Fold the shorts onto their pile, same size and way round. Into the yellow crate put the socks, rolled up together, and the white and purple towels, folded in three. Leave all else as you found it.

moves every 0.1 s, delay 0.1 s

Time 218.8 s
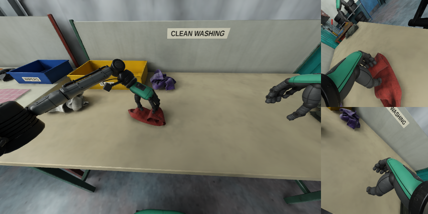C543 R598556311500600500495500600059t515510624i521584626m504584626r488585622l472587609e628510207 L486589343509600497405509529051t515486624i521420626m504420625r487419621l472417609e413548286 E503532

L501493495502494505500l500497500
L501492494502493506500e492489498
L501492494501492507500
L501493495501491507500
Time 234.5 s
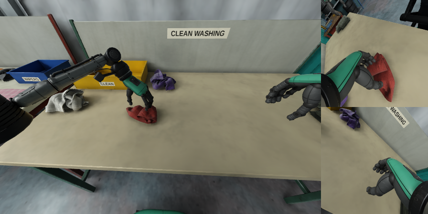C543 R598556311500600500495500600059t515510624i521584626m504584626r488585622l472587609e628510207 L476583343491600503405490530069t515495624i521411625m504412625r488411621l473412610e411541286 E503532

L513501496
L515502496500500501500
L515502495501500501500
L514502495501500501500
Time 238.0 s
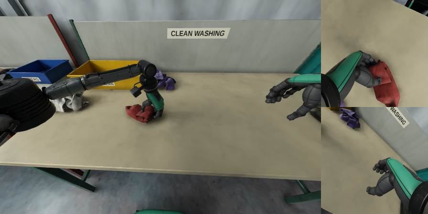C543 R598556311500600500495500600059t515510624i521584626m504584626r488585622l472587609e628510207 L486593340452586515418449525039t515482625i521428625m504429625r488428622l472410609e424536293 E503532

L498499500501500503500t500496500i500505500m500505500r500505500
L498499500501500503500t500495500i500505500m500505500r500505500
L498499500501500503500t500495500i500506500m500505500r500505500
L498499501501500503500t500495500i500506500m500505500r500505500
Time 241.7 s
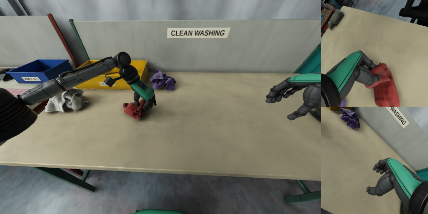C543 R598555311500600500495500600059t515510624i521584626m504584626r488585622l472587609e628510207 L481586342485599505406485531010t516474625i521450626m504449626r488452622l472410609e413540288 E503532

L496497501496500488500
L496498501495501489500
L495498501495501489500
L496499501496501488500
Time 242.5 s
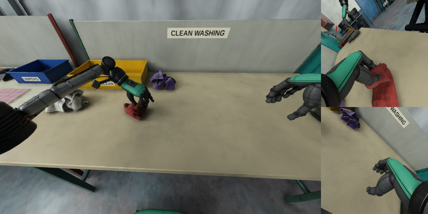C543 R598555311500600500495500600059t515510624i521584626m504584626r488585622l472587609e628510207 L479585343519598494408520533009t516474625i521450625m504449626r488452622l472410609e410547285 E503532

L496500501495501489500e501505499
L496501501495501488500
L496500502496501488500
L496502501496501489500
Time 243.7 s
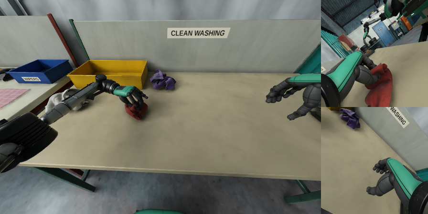C543 R598555311500600500495500600059t515510624i521584626m504584626r488585622l472587609e628510207 L474587344560577477428564528009t516473625i521450626m504449626r488452622l472410609e417557285 E503532

L495503501
hold
L499500501
hold
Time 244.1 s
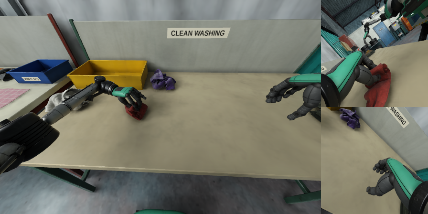C543 R598555311500600500495500600059t515510624i521584626m504584626r488585622l472587609e628510207 L472589345560577477429564528009t516473625i521450626m504449626r488452622l472410609e418557286 E503532

L500500500
hold
L499499500t500484496m500503498r500501500l500501500
L495497502501500503500t500491498i500497501m500495500r499492501l499500500
L490494504503500507500t499502499i500483501m500484500r499481502l500506501
L489494504504500509500t499510500i499477501m500481500r500471501l500507500
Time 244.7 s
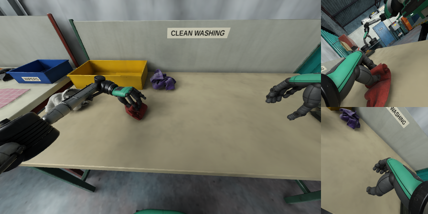C543 R598555311500600500495500600059t515510624i521584626m504584626r488585622l472587609e628510207 L472588345559578477428563528010t516473625i522449626m504447626r487450622l472410609e418557286 E503532

L491495503504500509500t499513500i499477498m500479499r500482499l501509500
L493498502503500509500t500510500m500487499r501493498
L494498502504500509500t500504500i500494499r501496498
L495499502504500508500t501500500m500499500e495490500
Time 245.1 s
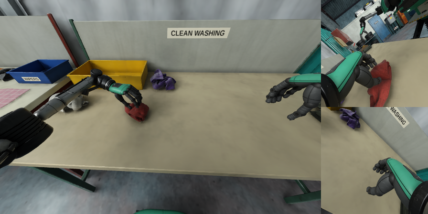C543 R598555311500600500495500600059t515510624i521584626m504584626r488585622l472587609e628510207 L467587347548585481420552531045t515484625i521423626m504424625r487426622l472420609e415553286 E503532

L495499502504500508500t500499500i500501500e495490500
L495499502503500509500
L496500501503500509500
L498499501504500509500
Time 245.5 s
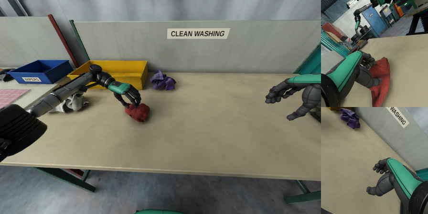C543 R598556311500600500495500600059t515510624i521584626m504584626r488585622l472587609e628510207 L465587348538592486415540533046t515484624i521422625m504423625r488422621l472420609e413550286 E503532

L498499501504500509500
L498498500504500508500
L499498500503500508500
L499499500503500509500
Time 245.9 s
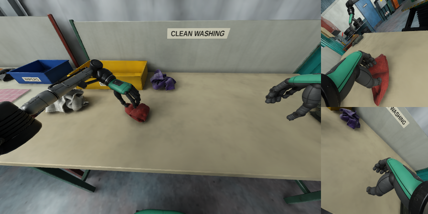C543 R598556311500600500495500600059t515510624i521584626m504584626r488585622l472587609e628510207 L463587349526596490410528535046t515484624i521422625m504423625r488422621l472420609e412547286 E503532

L500499500504500509500
L500498500504500508500
L500498499503500508500
L500498499502500505500
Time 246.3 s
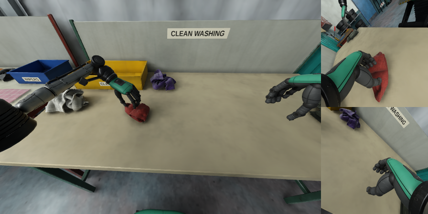C543 R598556311500600500495500600059t515510624i521584626m504584626r488585622l472587609e628510207 L463587349514599495408515536046t515484624i521422625m504423625r488422621l472420609e410545285 E503532

L500499500
hold
hold
L503496498501501502500
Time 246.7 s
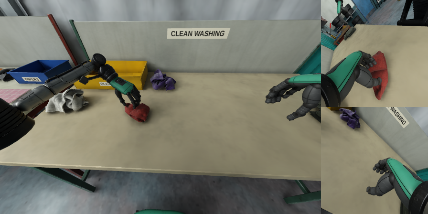C543 R598556311500600500495500600059t515510624i521584626m504584626r488585622l472587609e628510207 L463587349509599497407510536046t515484624i521422625m504423625r488422621l472420609e410544285 E503532

L506494496501503503500
L508492496502504504500
L508493496502504505500
L508492496502504505500
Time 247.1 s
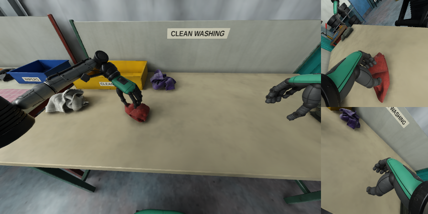C543 R598556311500600500495500600059t515510624i521584626m504584626r488585622l472587609e628510207 L465584348505600498408505540046t515484624i521422625m504423625r488422621l472420609e411543286 E503532

L507493496502503504500
L504495497501502502500e500494501
hold
hold
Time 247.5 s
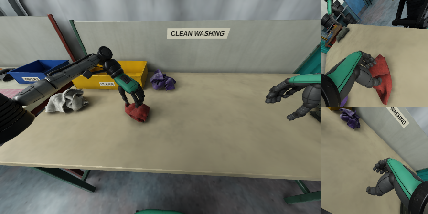C543 R598556311500600500495500600059t515510624i521584626m504584626r488585622l472587609e628510207 L467582347500600500410500544046t515484624i521422625m504423625r488422621l472420609e411541287 E503532

hold
hold
L500500500t500506501i500492500m500496500r500499500
Lt499523500i500474496m500482499r499490500l500496499
Lt499539492i500459488m500467494r500477498l499486497
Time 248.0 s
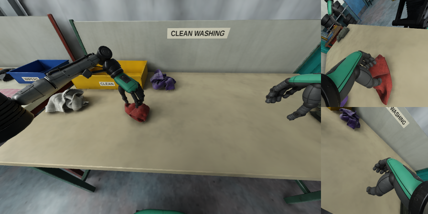C543 R598556311500600500495500600059t515510624i521584626m504584626r488585622l472587609e628510207 L467582347500600500410500544053t515487625i521418626m504421625r488422621l472420609e411540287 E503532

Lt500541485i500462486m500460488r500459489l499473490
Lt499530483i500477489m500466486r500460485l497463479
Lt500516487i500486491m500480489r500472487l498470479
Lt501507493m500490493r500486491
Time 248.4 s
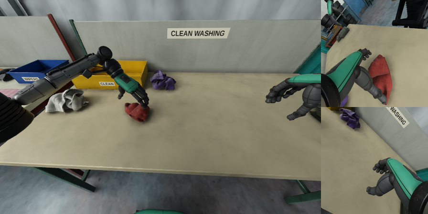C543 R598556311500600500495500600059t515510624i521584626m504584626r488585622l472587609e628510207 L467582347500600500410500544096t514532611i521376612m504376613r487378610l470386595e411540287 E503532

Ll500494493
hold
L500502500
L499505500499500498500
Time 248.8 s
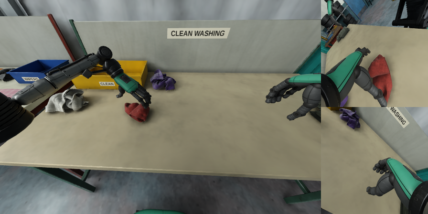C543 R598556311500600500495500600059t515510624i521584626m504584626r488585622l472587609e628510207 L467582347500600500410500544096t515536606i521370607m504370608r487369604l469375584e411541287 E503532

L499508500498500497500
L498510500498500496500
L499512499498500495500
L499514499497500494500
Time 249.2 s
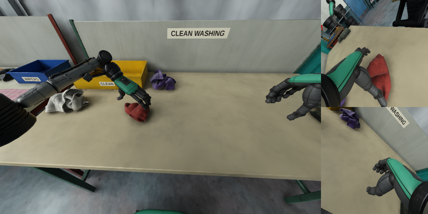C543 R598556311500600500495500600059t515510624i521584626m504584626r488585622l472587609e628510207 L467586347505600498410505544096t515536606i521370607m504370608r487369604l469375584e411542287 E503532

L499514500497500494500
L499513499497500494500
L499513499497500493500
L499513499497500493500
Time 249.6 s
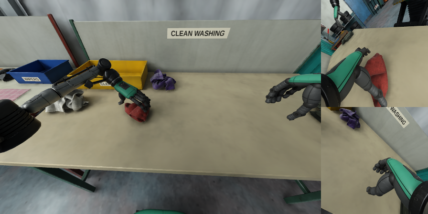C543 R598556311500600500495500600059t515510624i521584626m504584626r488585622l472587609e628510207 L467591346513599494411515543096t515536606i521370607m504370608r487369604l469375584e412546286 E503532

L501512500497500493500
L502511499497500495500
L507509497499500499500
L511507494502500504500
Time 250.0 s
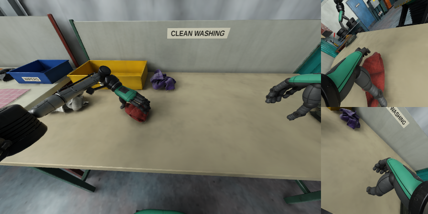C543 R598556311500600500495500600059t515510624i521584626m504584626r488585622l472587609e628510207 L467596346522597490413524542096t515536606i521370607m504370608r487369604l469375584e414550286 E503532

L511506494504500507500
L508506495504500508500e496495499
L505506498504500507500
L503505499504500507500
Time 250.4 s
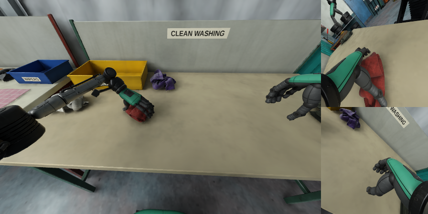C543 R598556311500600500495500600059t515510624i521584626m504584626r488585622l472587609e628510207 L471599344512599494411514543096t515536606i521370607m504370608r487369604l469375584e413550285 E503532

L502506498504500507500
L502504499503500507500
L501503499502500505500
L501502499502500504500
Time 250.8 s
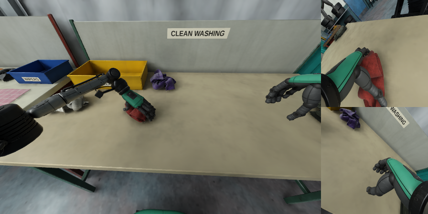C543 R598556311500600500495500600059t515510624i521584626m504584626r488585622l472587609e628510207 L471601344503600499410503544096t515536606i521370607m504370608r487369604l469375584e412549285 E503532

hold
hold
hold
L500497500t500495505i500506505m500505505r500506505l502505506
L500495500t500489509i500512509m500511509r500511509l502510510
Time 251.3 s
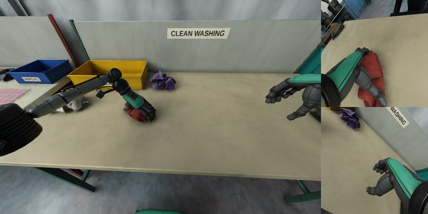C543 R598556311500600500495500600059t515510624i521584626m504584626r488585622l472587609e628510207 L471602344500600500410500544096t515536606i521370607m504370608r487369604l469375584e412549285 E503532

L500494500t500488509i500513510m500512510r500511510l502511511
L500494500t500490507i500512509m500512509r500511509l501510509
L500494500t500494504i500511508m500512508r500512508l501509508
L500495499500500501500t500496503i500512507m500512507r500514507l500510508
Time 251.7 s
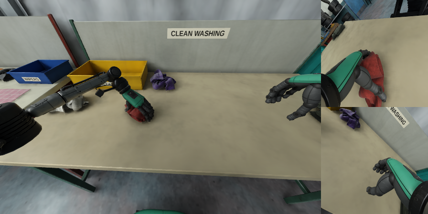C543 R598556311500600500495500600059t515510624i521584626m504584626r488585622l472587609e628510207 L471600344500600500410500544096t515525616i521383618m504382619r488381615l472387595e412548286 E503532

L500496499t500496502i500515505m500513504r500514504l500509506
L500497500501500502500t500495502i500513503m500513502r500512502l500510506
L500498500t500492504m500511501r500506500
L500498500501500502500t500491504m500506500r500504500l500501501
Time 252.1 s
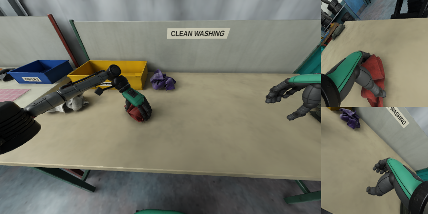C543 R598556311500600500495500600059t515510624i521584626m504584626r488585622l472587609e628510207 L471598344499600501410499544096t515519620i521401625m504397625r488398621l472398604e412547286 E503532

L500498500t500489504l500501500
L500497500501500501500t500494501m501500500r500503500l500501501
L501498499501500501500t500498500i500503500m500501500r500506500l500505502
L500498499t500496500i500501500r500501500l500499499
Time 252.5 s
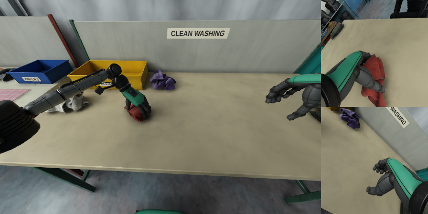C543 R598556311500600500495500600059t515510624i521584626m504584626r488585622l472587609e628510207 L472597344497600502410496543090t515508624i521403625m504403625r488402621l472404606e411547286 E503532

L500499500500500501500t500494501i500501500m500502500r500502500l500501501
L500499500501500501500t500496501i500498500m500499500r500497500l500497499
Li500499500m500499500
L500499499500500501500m500499500
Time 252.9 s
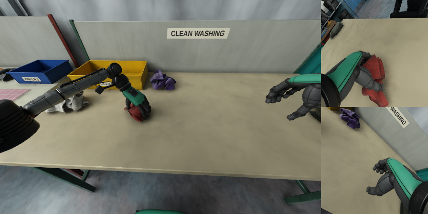C543 R598556311500600500495500600059t515510624i521584626m504584626r488585622l472587609e628510207 L472597344495600503410495543084t516503624i521404625m504404625r488405621l472404607e411546286 E503532

hold
hold
L500500500
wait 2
L500500500501500502500t500495500i500505500m500506500r500506500l500505502
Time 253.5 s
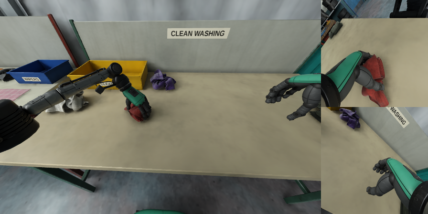C543 R598556311500600500495500600059t515510624i521584626m504584626r488585622l472587609e628510207 L472597344495600503410494543085t515503625i521403625m504403625r488403621l472403606e411546286 E503532

L500500500502500504500t500489500i500511500m500511500r500512500l501510503
L500499500503500505500t499489500i500512500m500512500r500512500l501510503
L500499500503500505500t499490500i500511500m500512500r500512500l500509501
L500499501503500505500t500490500i500512500m500512500r500512500l500511500
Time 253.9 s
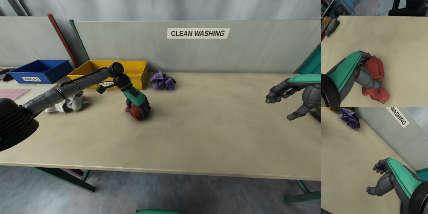C543 R598556311500600500495500600059t515510624i521584626m504584626r488585622l472587609e628510207 L471597344489599505411488543064t515493625i521414625m504414625r488414621l473412609e412545286 E503532

L500499501502500505500t500490500i500512500m500512500r500512500l500512500
L501500500502500505500t500490500i500510500m500507500r500505500l500505500
L501500499503500505500t500491500m500505500r500505500l500505500
L501500500503500505500t500499500i500502500m500501500r500506500l500506500e500493501
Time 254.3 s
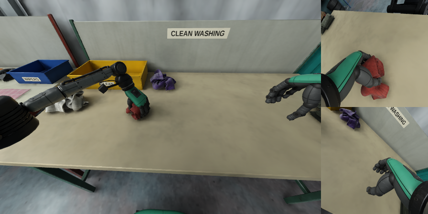C543 R598556311500600500495500600059t515510624i521584626m504584626r488585622l472587609e628510207 L471597344482598509412480543041t515483625i521428626m504427625r488426622l473424609e412544287 E503532

L500499500503500505500t500494498i500505499m500504499r500509500l500509500
L500500500502500505500t500496500i500501500m500502500r500501500l500501500
L500500500502500505500t500494499i500502500m500501500r500503500l500502500
L501500500502500505500t500500501i500499500r500497500l500496500
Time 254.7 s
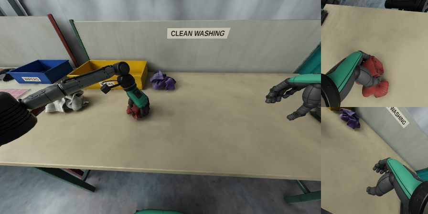C543 R598556311500600500495500600059t515510624i521584626m504584626r488585622l472587609e628510207 L471596344475596512413472542033t515478624i521431625m504429625r488431622l472430609e412542287 E503532

L501500500503500505500t500499500
L500500500503500505500r500497500
L500500500503500505500
L500501500502500505500t500498500
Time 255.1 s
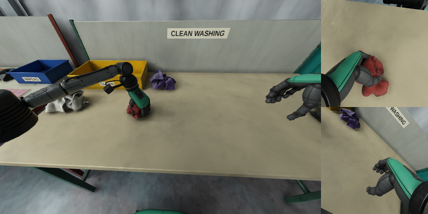C543 R598556311500600500495500600059t515510624i521584626m504584626r488585622l472587609e628510207 L471596345468594516416465541033t515478625i521430625m504429625r488429622l472427609e413541288 E503532

L500501500502500505500i501499501m500501500
L500501500t499498500
hold
Li500498500
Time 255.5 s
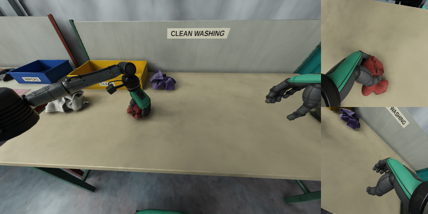C543 R598556311500600500495500600059t515510624i521584626m504584626r488585622l472587609e628510207 L471596345464591518418460540032t515477625i521431626m504430625r488429622l472427609e414540289 E503532

hold
Li500497500
Lt500499499
L499501500500500498500
L498500500499499496500
L497498501497498494500
L496497502496498492500
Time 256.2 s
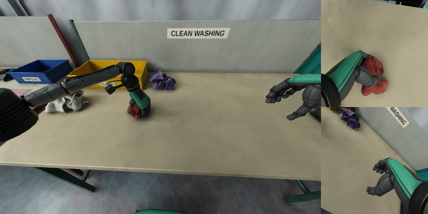C543 R598556311500600500495500600059t515510624i521584626m504584626r488585622l472587609e628510207 L471596345466592517416462539032t515476624i521430625m504430625r488429622l472427609e413540288 E503532

L495496502495497490500
L494496501495497489500i500501500
L495496501495497489500t500500501
L495496502496496489500
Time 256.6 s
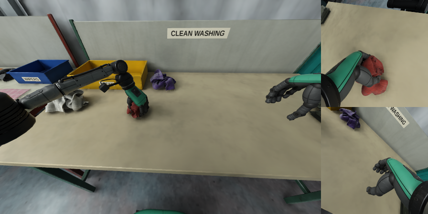C543 R598556311500600500495500600059t515510624i521584626m504584626r488585622l472587609e628510207 L470595345478597510411476538033t515476624i521428625m504429625r488429622l472427609e411542286 E503532

L495496502496496489500i500501500
L494496502496496489500
L494496501495496489500
L494497501495496488500
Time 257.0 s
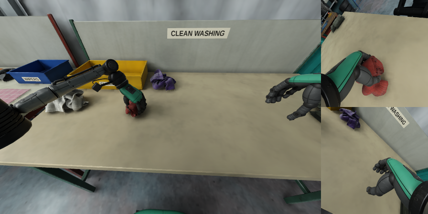C543 R598556311500600500495500600059t515510624i521584626m504584626r488585622l472587609e628510207 L468593346493600504406492534033t515477625i521429625m504430625r488429622l472427609e409544284 E503532

L495497501496496488500
L495498502496496489500t501499499
L495498502496496489500e495503495
L494499501497496489500
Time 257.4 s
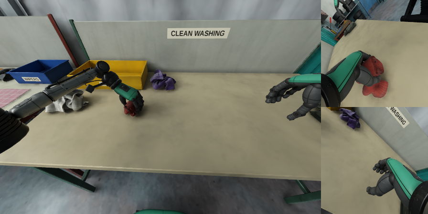C543 R598556311500600500495500600059t515510624i521584626m504584626r488585622l472587609e628510207 L466592346509600498405509529032t515477625i521429625m504430625r488429622l472427609e407547282 E503532

L494499501497495489500
L494499501497495488500
L494499501497495488500
L494500501498496488500t499500500
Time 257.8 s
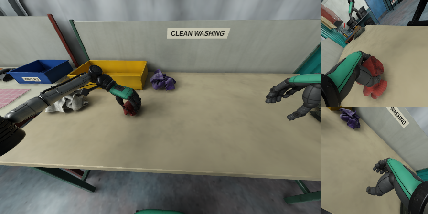C543 R598556311500600500495500600059t515510624i521584626m504584626r488585622l472587609e628510207 L465592346525597495406526522032t516476624i521429625m504430625r488429622l472427609e404549280 E503532

L494500501498496489500
L494500501497495489500
L494500501497495488500
L494501501498496488500
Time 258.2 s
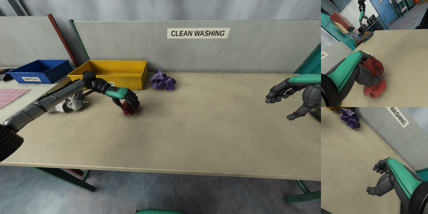C543 R598556311500600500495500600059t515510624i521584626m504584626r488585622l472587609e628510207 L463592347541591494410541515032t515477624i521429625m504430625r488429622l472427609e402553277 E503532

L494501501499496488500t500499501
L495502501499496488500
L495502500498496488500
L495503500498497488500
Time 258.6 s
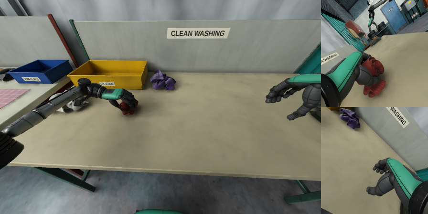C543 R598556311500600500495500600059t515510624i521584626m504584626r488585622l472587609e628510207 L461592347556583495418556509032t515477625i521429625m504430625r488429622l472427609e402557275 E503532

L495503501499497489500e504514496
L495504502500498491500t500500499e506514497
L495504501500499494500e506511499
L496503500e505507500
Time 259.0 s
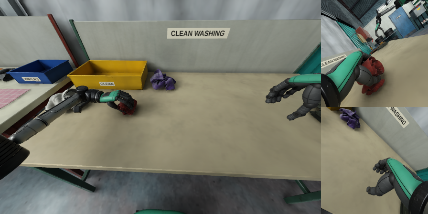C543 R598556311500600500495500600059t515510624i521584626m504584626r488585622l472587609e628510207 L459593348568573497427568504032t515476625i521429625m504430625r488429622l472427609e403562273 E503532

L498502500499500499500
hold
hold
hold
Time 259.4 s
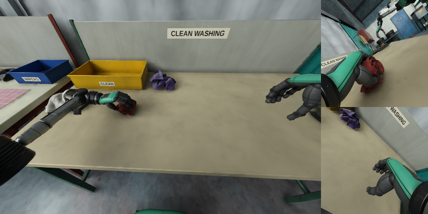C543 R598556311500600500495500600059t515510624i521584626m504584626r488585622l472587609e628510207 L458594348570571496429571504032t515477624i521429625m504430625r488429622l472427609e405564273 E503532

L498498499501500502500t500507500i500494500m500494500r500494500l500494500
L497497497501500505500t500514500i500489500m500488500r500489500l501492500
L498497496500500506500t500518500i500484500m500484500r500486500l500484500
L499497497500500506500t500521500i500483500m500483500r500484500l501486499
